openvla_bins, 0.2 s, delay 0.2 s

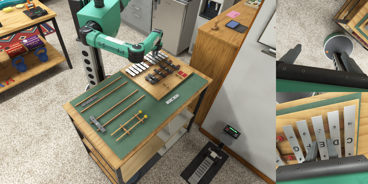R 146 -312 1587, -1 65 76, 73 -52 45, 26. L 172 -768 1644, 0 65 76, -33 71 -62, 110. Base. Camera 1054, 0 -65 -76

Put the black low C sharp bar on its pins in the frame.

118 131 106 128 137 139 60 128 128 128 128 128 128 255 128 128 128
